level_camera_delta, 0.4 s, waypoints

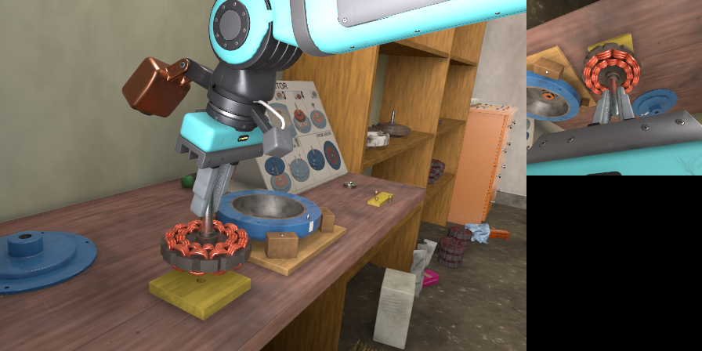R -61 177 504, -24 95 18, -61 0 -80, 13. Camera 297, 2 26 97, 100 -7 0

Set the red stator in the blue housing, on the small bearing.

R568447655501509501487
